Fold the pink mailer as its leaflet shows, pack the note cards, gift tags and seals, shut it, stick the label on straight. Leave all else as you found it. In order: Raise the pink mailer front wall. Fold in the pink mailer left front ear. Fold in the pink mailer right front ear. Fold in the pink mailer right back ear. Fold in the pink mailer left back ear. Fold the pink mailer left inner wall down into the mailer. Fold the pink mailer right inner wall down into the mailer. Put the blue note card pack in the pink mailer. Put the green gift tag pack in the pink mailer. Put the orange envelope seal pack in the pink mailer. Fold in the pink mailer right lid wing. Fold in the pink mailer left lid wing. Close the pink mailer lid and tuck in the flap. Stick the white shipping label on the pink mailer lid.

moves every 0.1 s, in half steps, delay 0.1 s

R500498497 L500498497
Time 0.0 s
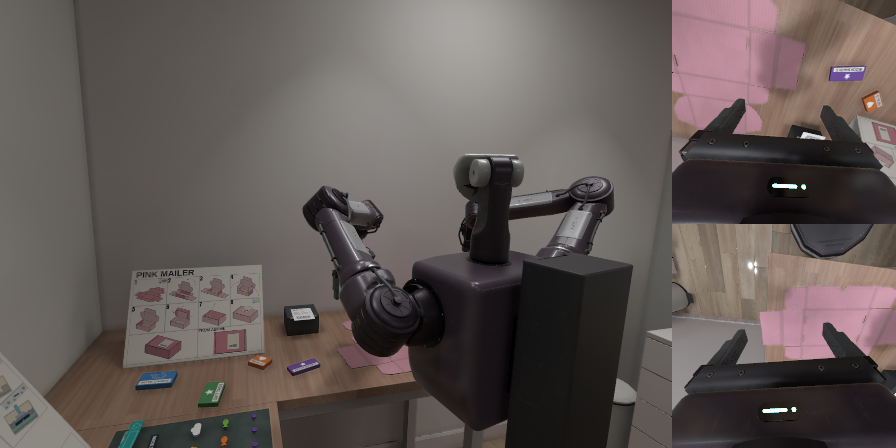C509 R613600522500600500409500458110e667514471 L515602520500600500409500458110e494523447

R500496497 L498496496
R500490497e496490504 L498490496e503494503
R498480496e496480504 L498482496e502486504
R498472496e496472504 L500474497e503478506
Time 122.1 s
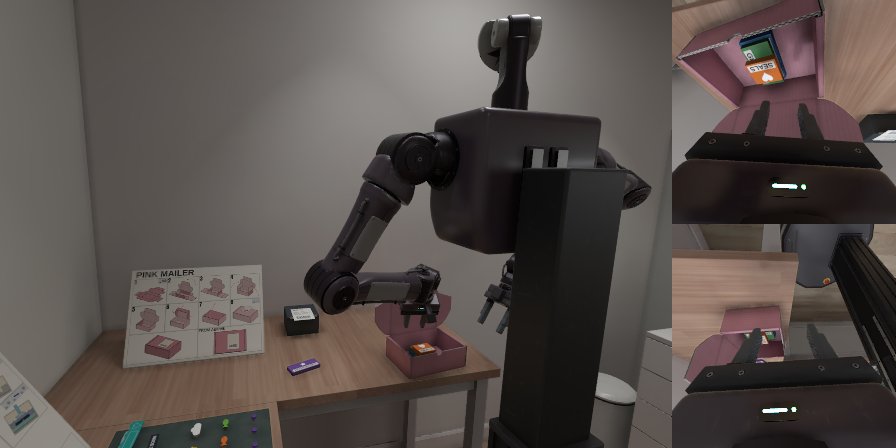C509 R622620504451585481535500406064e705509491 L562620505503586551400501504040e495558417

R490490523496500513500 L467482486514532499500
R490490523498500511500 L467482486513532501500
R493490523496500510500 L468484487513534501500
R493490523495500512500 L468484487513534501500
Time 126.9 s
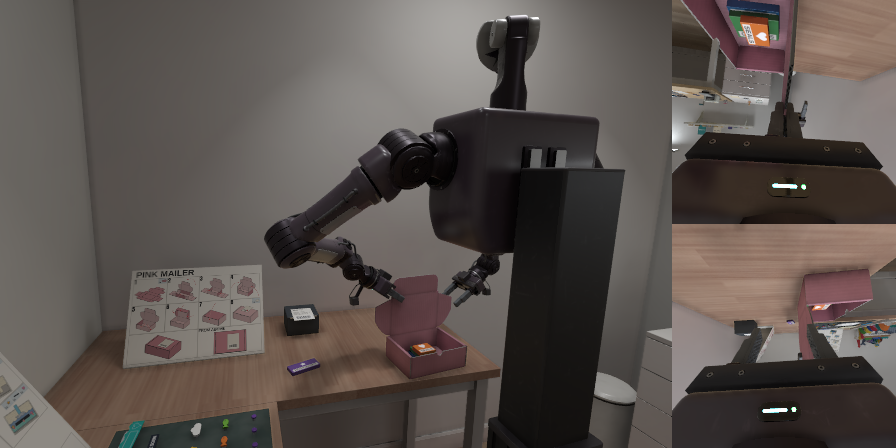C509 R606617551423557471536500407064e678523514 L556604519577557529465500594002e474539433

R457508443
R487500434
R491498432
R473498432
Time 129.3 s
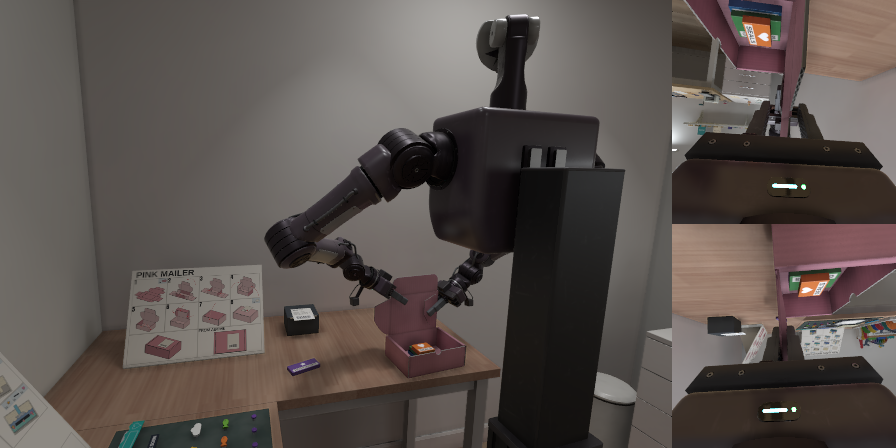C509 R580619527424558471535500407008e679529509 L556604519577557529465500594042e474539433

hold
L496494496
L467478486
L434462475
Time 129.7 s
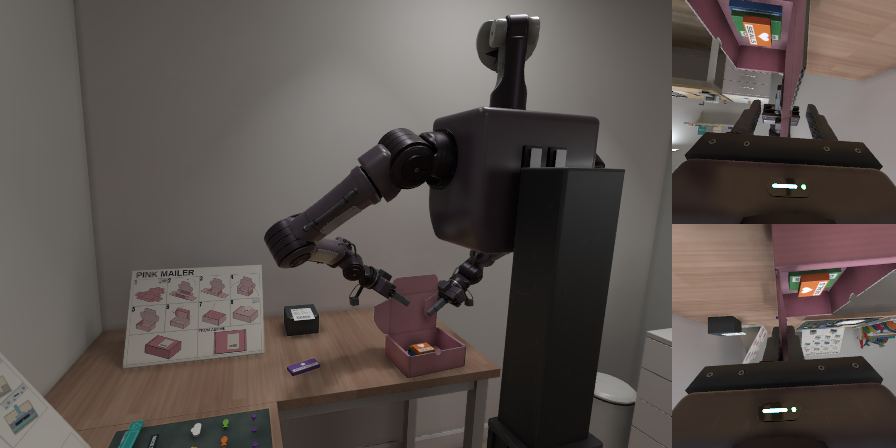C509 R580619527424557471535500406008e679529509 L555603518577557529465500594065e472537431

L418456474
L417462484
L424482518
R501500499500500500500 L433506550
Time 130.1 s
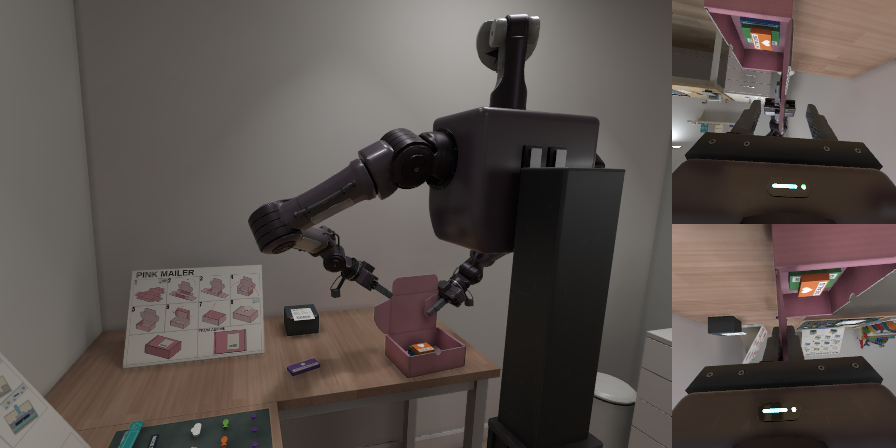C509 R580619527424558471535500406008e679529509 L539595514577557529464500593065e467529425

L454536550
L476562532
L496582510
L510588495
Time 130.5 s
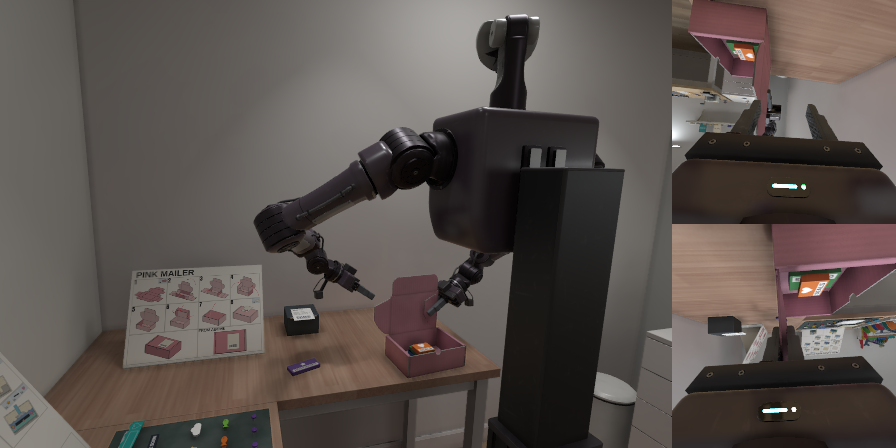C509 R580619527424558471535500406008e679529509 L528602523577557529465501594065e469532433

L519574476
L525550461
L533524454
L543508453
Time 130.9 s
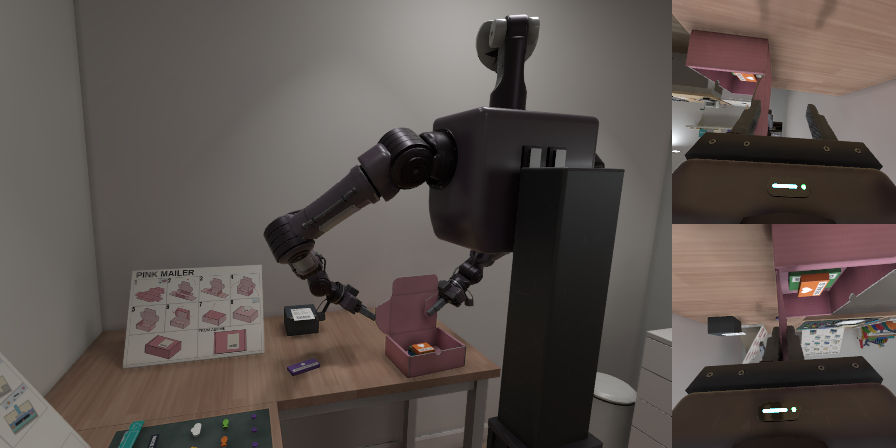C509 R580619527424558471536500407008e679529509 L531618520577557529465500594065e474538434

L555502463
L564498477500500500500
L568496497
L564498515
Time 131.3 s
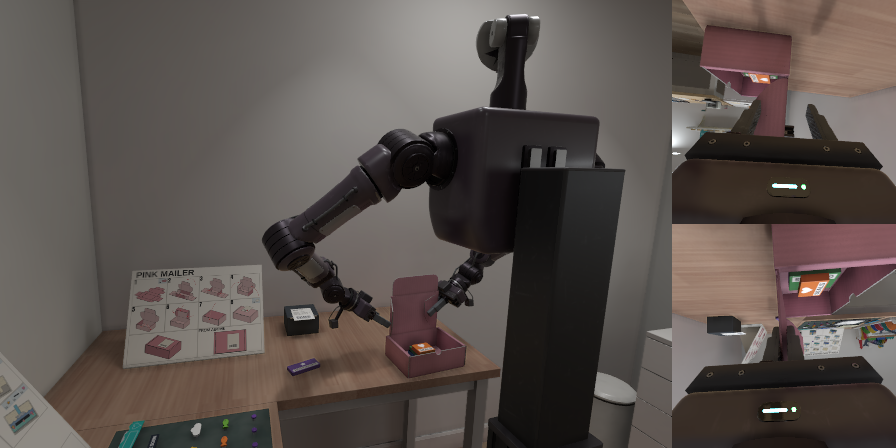C509 R580619527424558471536500407008e679529509 L544620512577557529464500593065e475541429

L553496534
L540496545500500500460
R500500497 L527498530500500500460
L517498508500498500460
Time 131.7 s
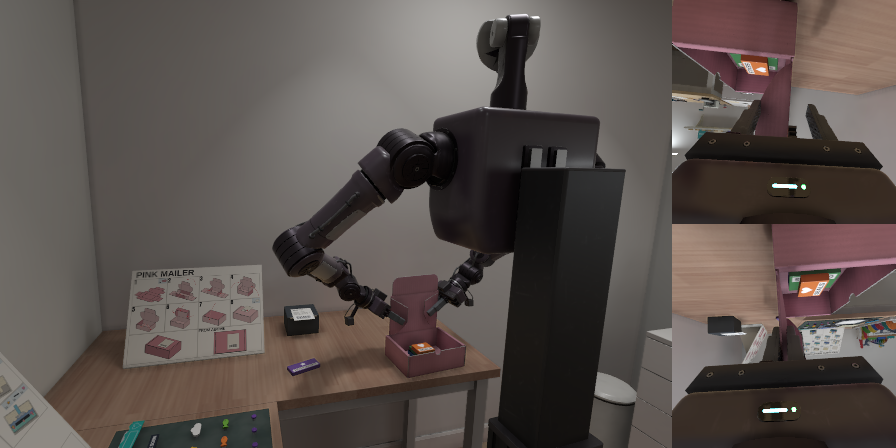C509 R580619527423557471535500407008e679529509 L553619519577557529465500594065e479545435

L510498492
L506498487
L504498490500500500460
L501498493500500500466
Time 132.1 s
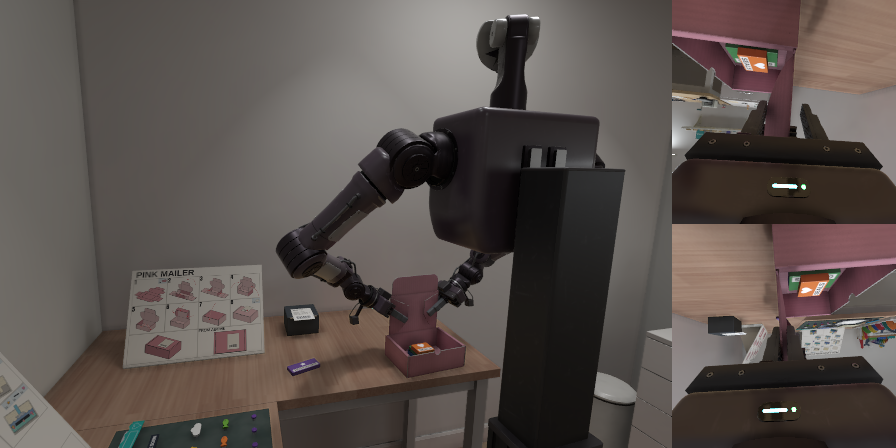C509 R580619527423557471535500406008e679529509 L556619519577557529464500593041e480546435

hold
hold
hold
R501500501500502500540
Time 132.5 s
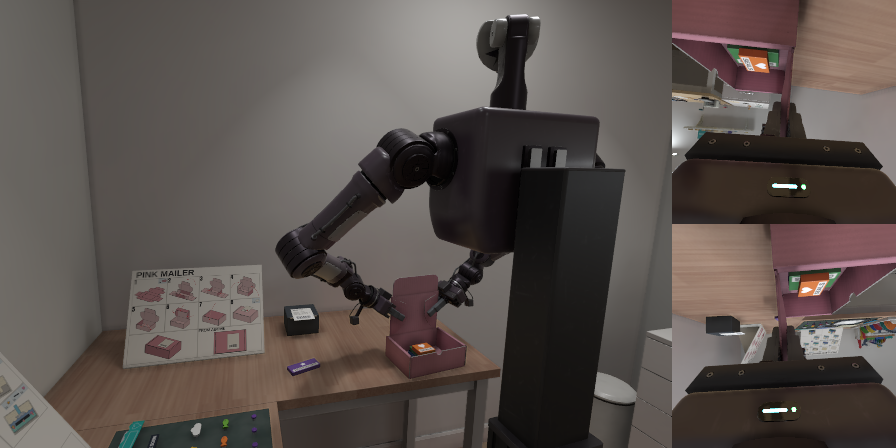C509 R580619527424557470536500407008e679529509 L556619518577557528465501594008e480545435

R501500501500502500540 L501500499501498499497
R501500501500502500540
R501498501500502500540
R499496499501502501530
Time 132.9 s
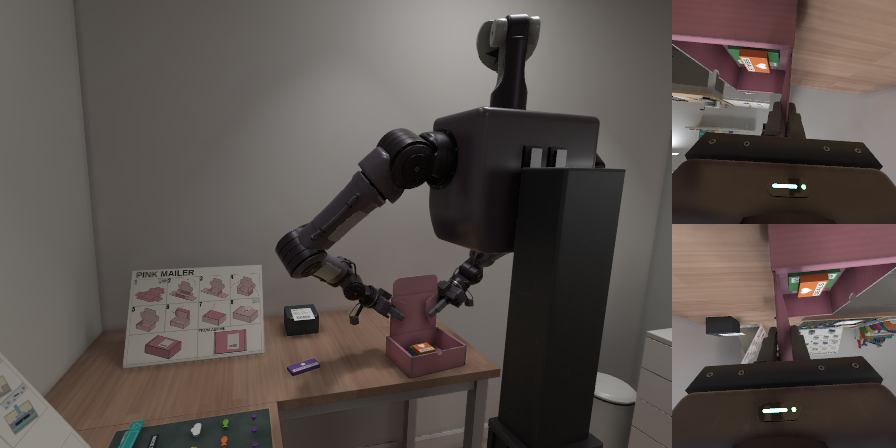C509 R580619527424557470537500407025e679529509 L556619518577557528465500594008e480545435

L501500499500498500500
hold
hold
R503492500
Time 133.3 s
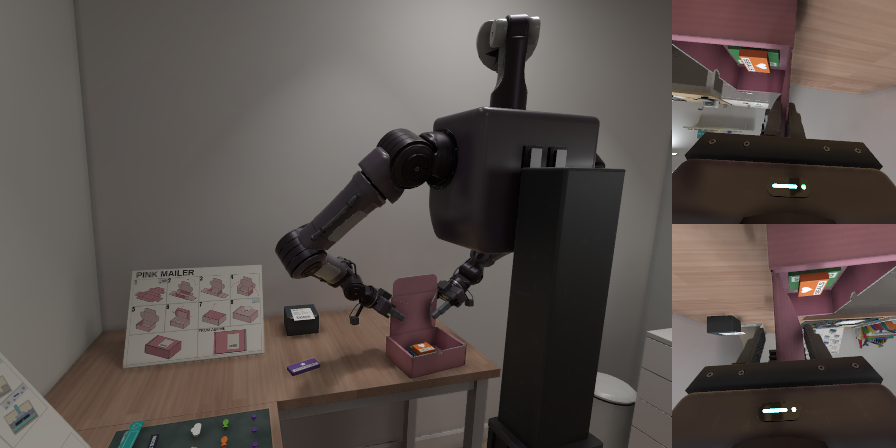C509 R580619527423557471536500407055e679529508 L556619518577557529465500594007e480546434

R514458499
R528420499
R540406501501500496500 L503500494
R544408508503500494500
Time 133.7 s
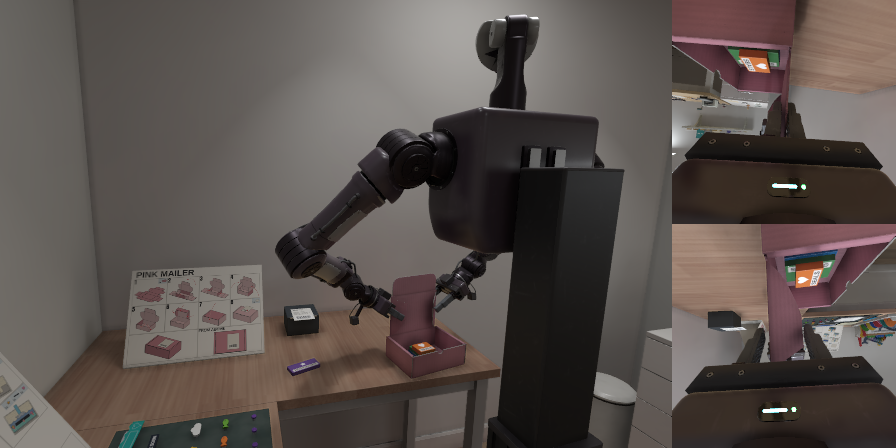C509 R583610527423557471536500407055e685525507 L556619519577557529464501593007e480546434

R553420519504500487500
R554432536506500481500
R523454561507498477500
R481474575509498475500
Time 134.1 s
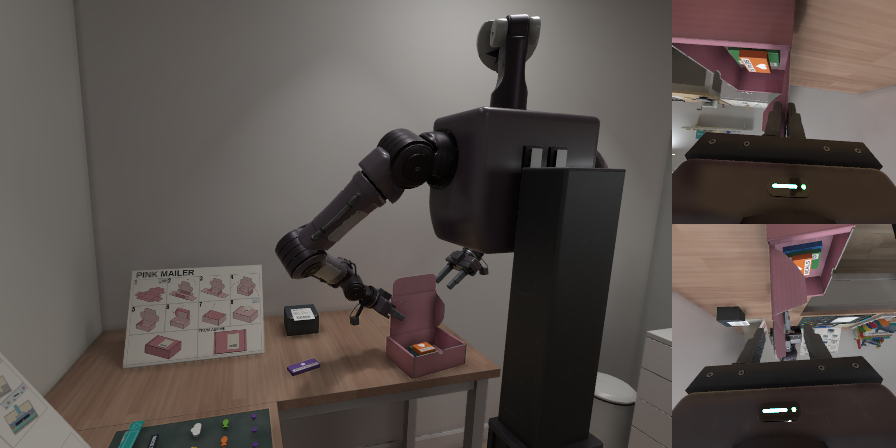C509 R594593532429566474535500406055e694513504 L556619518577557530464500593007e480546434

R443486554507500480500e435494560
R422492518505500488500e436502550 Le498496509
R412496487503500494500
R409498466
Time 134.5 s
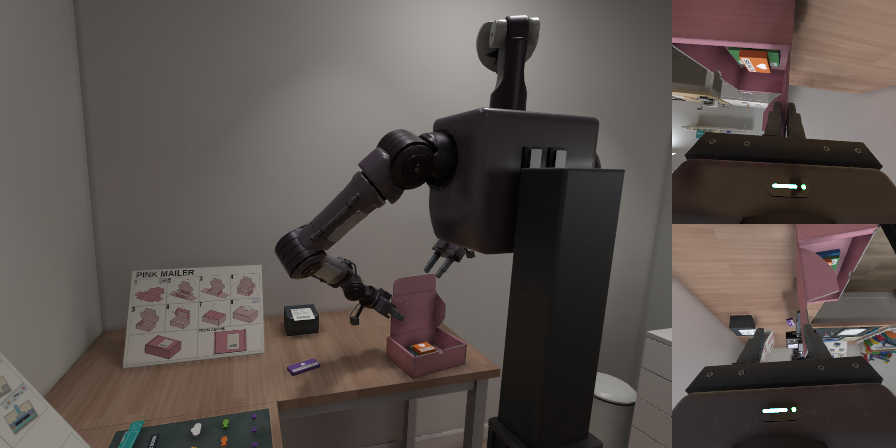C509 R584589543439576477536500407055e683512515 L556619518577557529464501593007e480545434

R413498456
R418496453
R437496448
R455498443
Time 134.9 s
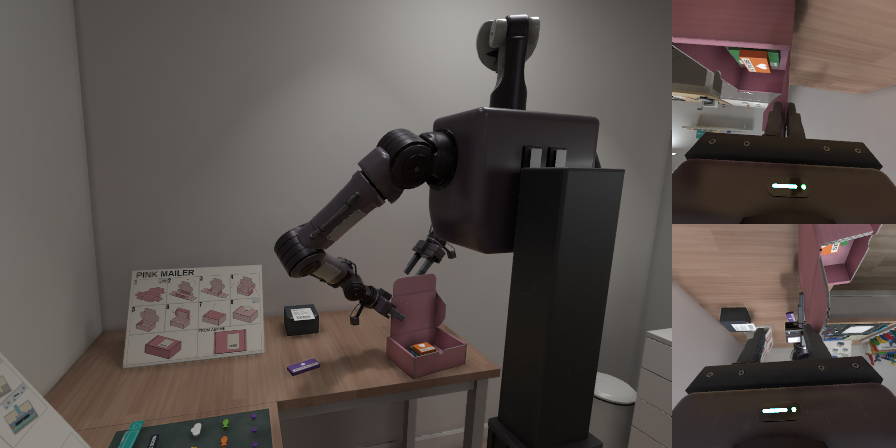C509 R564589535440577477536500407055e672516519 L556619518577557529464500593007e479545434

R466504442
R469514439
R472526442e480518501
R476540446
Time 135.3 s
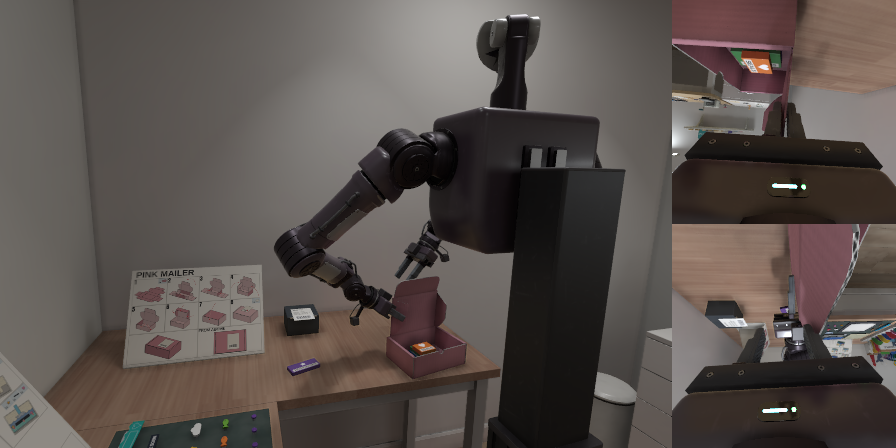C509 R556589524440577478535501406055e668520520 L556619517577557529465500594008e479545434

R487556461
R499564477
R502542489
R501510493
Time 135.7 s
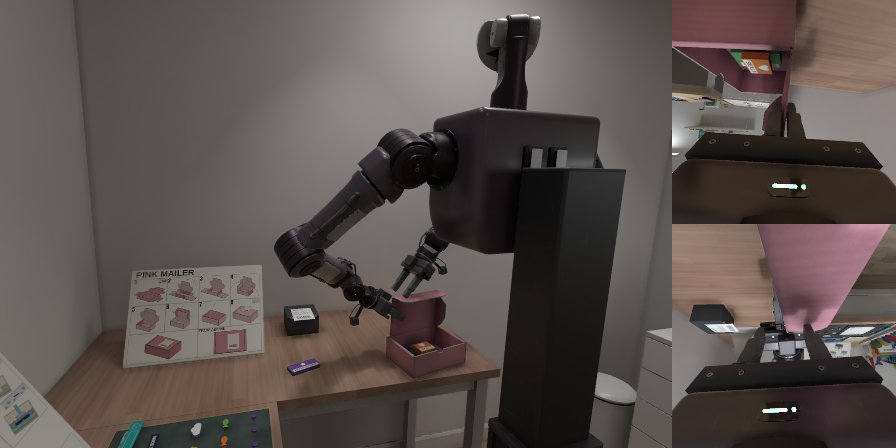C509 R553599517440577477536500407055e665525519 L556619517577557529465500594007e479545434

R500476497
R499450504
R493438520
R489438533
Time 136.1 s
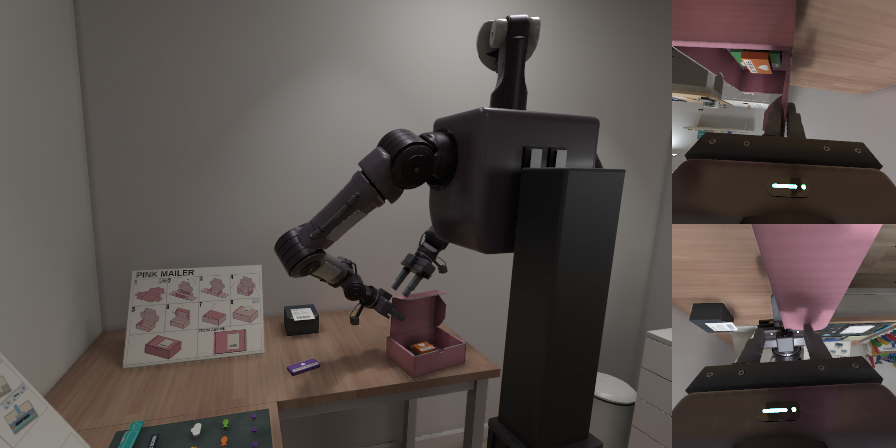C509 R552595517440577477536500407055e665524519 L556619518577557529465500594007e479545435

R491462525
R498488509
R501498499
hold
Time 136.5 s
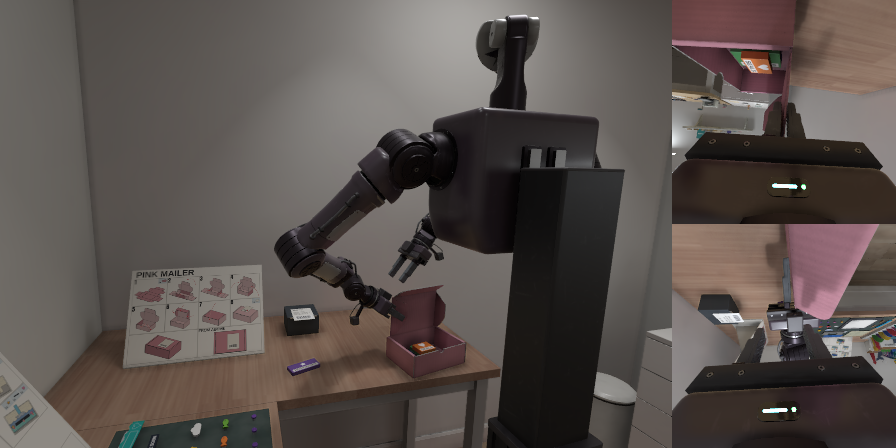C509 R550587522440577477536500407055e664520521 L556619518577557529464501593007e479545435

hold
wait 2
R503500500
hold
hold
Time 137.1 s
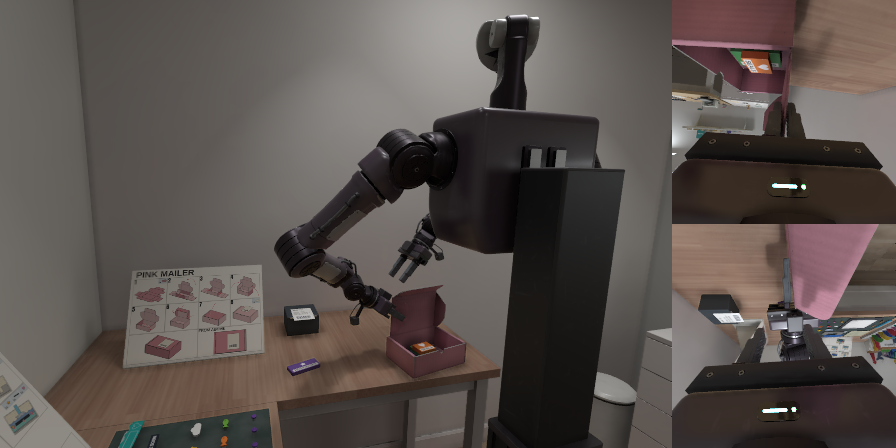C509 R551587522440577477536500407055e664520521 L556619518577557529464501593007e479545435

hold
L501498499501500501540
L501498499501500501540
L500500500500500500540
L500500500500500500540
L501498499500500500540
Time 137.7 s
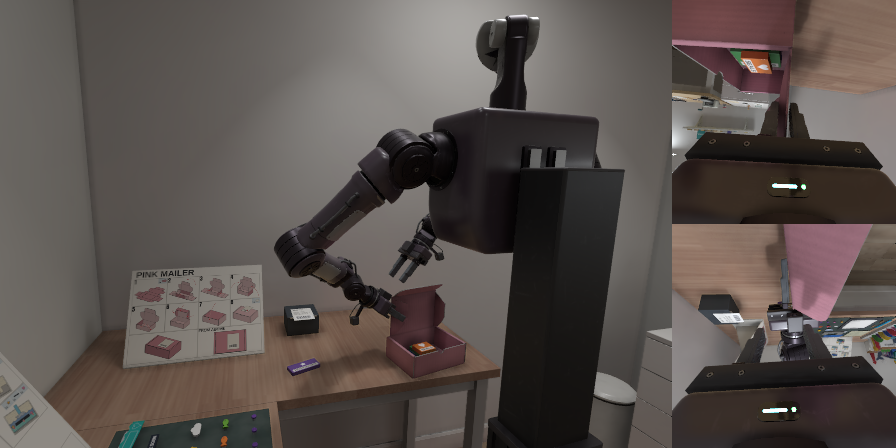C509 R551587522440577477536500407055e664520521 L556619518577557529464501593022e479545435

L503498497500500500532
hold
hold
hold
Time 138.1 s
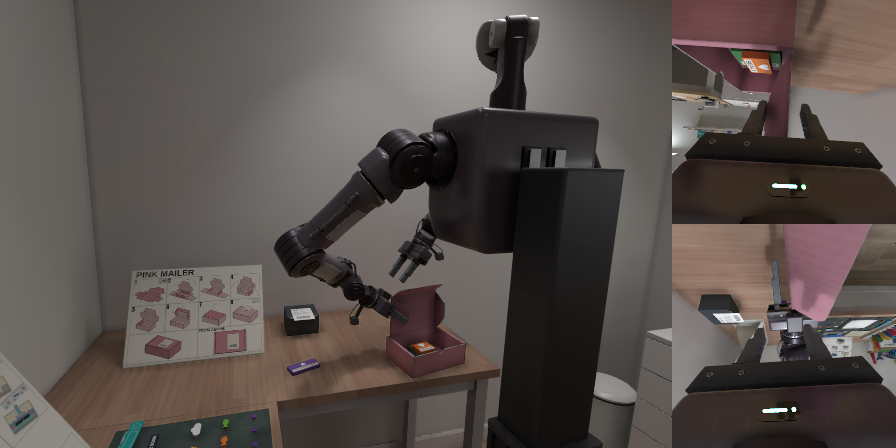C509 R551587522440577477536500407055e664520521 L556619518577557529465501594047e479545435

hold
hold
hold
L504498493
L508498485
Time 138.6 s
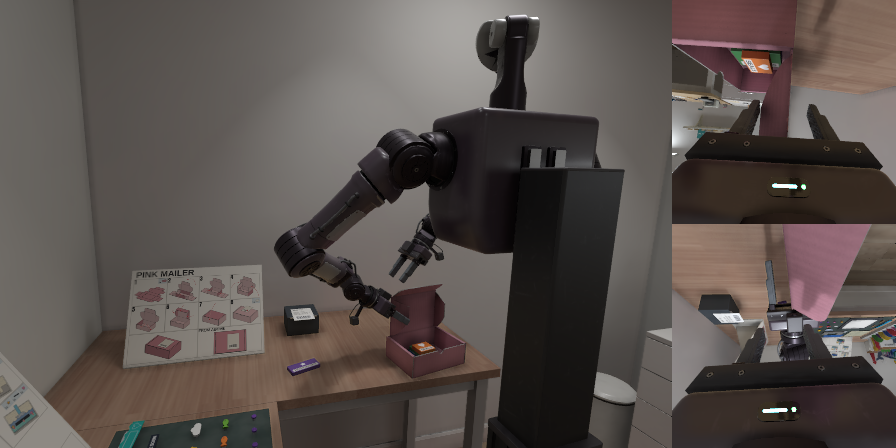C509 R551587522440577477536500407055e664520521 L556619518577557529465501594068e479545435

L510498480
L510498477
L509500475
L510500477
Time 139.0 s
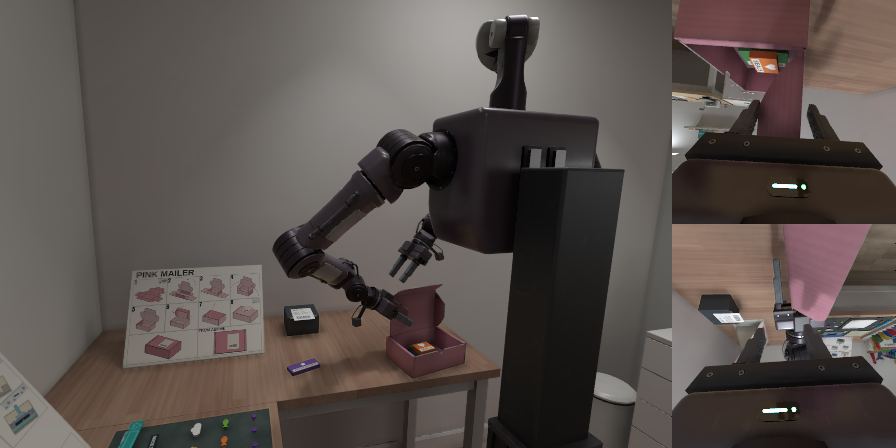C509 R551587522440577477536500407055e664520521 L558619514577557529465501594068e479545432

L508498483501500501504
hold
L478498488
L436494475
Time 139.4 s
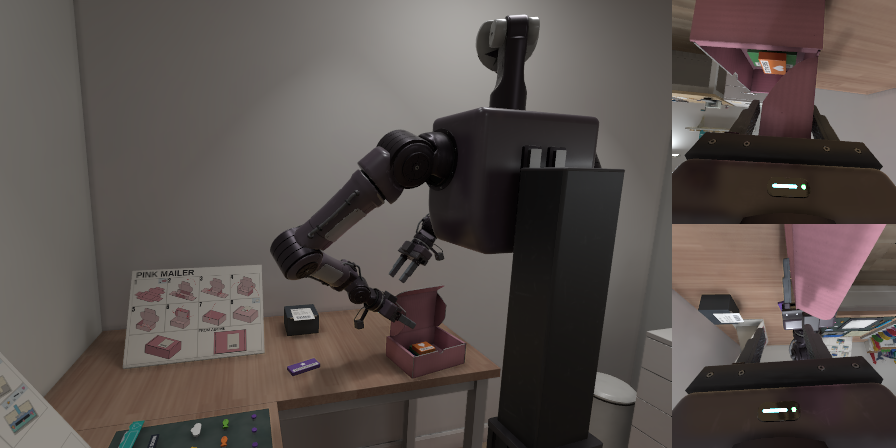C509 R551587522440577477536500407055e664520521 L559619511577557529465500593071e477544429

L411494473500500497500
L406500482497500497500
L420518511494500497500
L443538551493500496500
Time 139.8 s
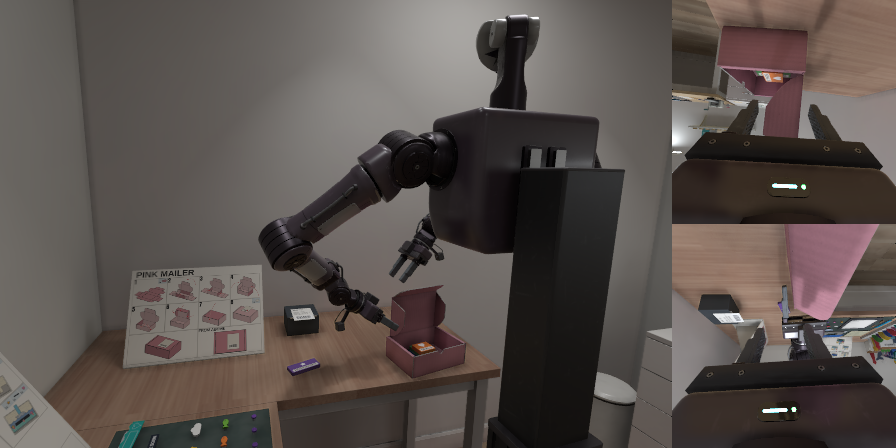C509 R551587522440577477536500407055e664520521 L542619506577557529464501593072e472538425

L464552573490500493500
L473554578488500495500e548520619
L494550570491500498500e553508618
L533546556496500499500
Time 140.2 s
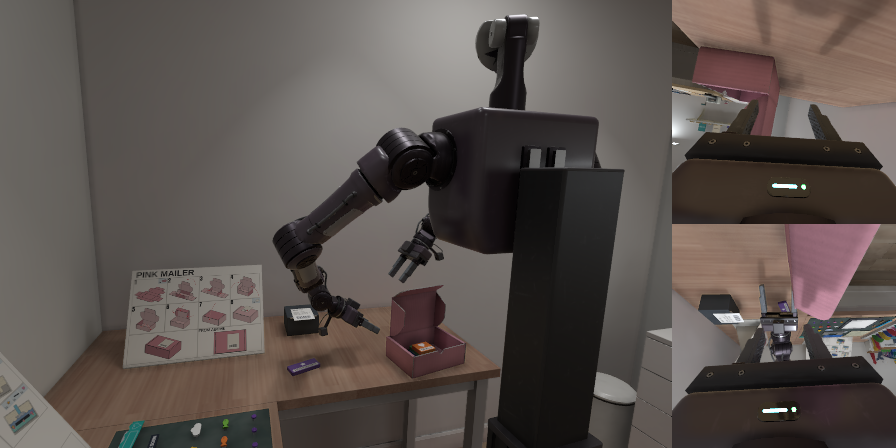C509 R551587522440577477535500407055e664520521 L532629520580555524465510593072e479542443

L567544542497500500500
L588540531
L576528523
L539512508
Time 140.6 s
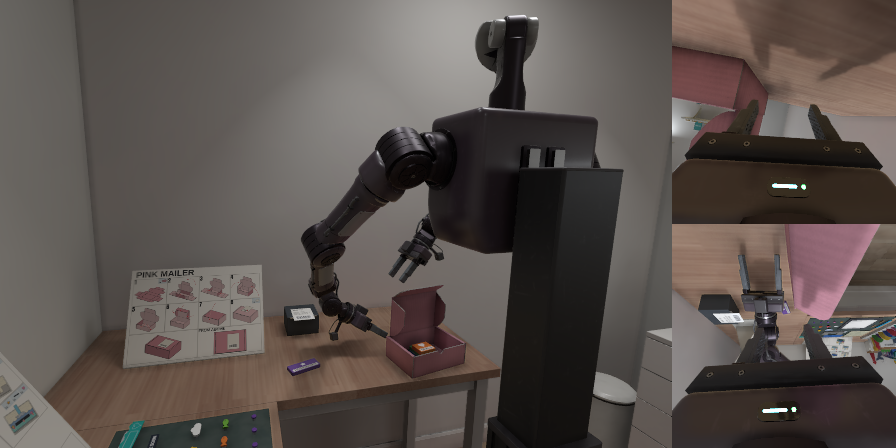C509 R551587522440577477536500407055e664520521 L544639532581555523465512593072e494546460

L507502501
hold
hold
hold
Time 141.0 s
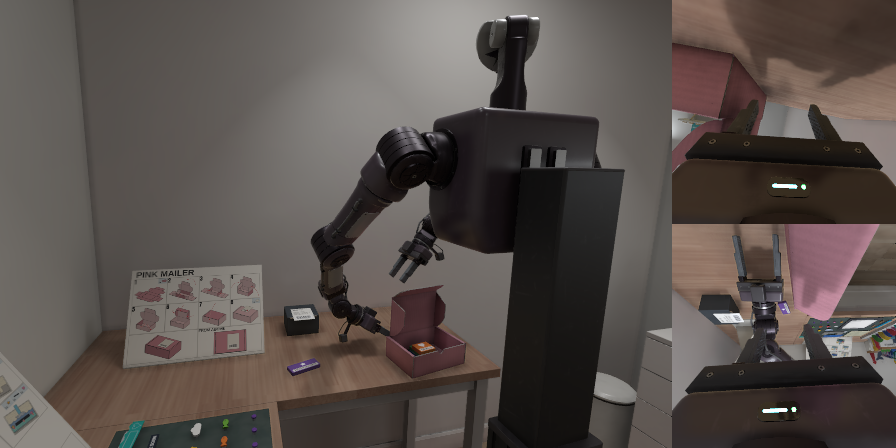C509 R551587522440577477536500407055e664520521 L549641533580555523465512593072e497547462

hold
L504496496
hold
hold
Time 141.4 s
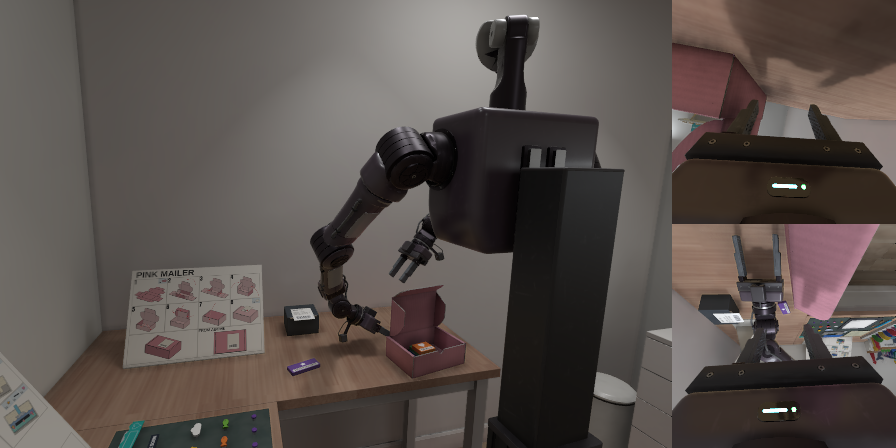C509 R551587522440577477536500407055e664520521 L549641533580555523465512593072e497547462

hold
R504498496500494500500 L505500488500496500500
R507502493500488500500 L510500480500492500500
R508514485 L512500475500492500500
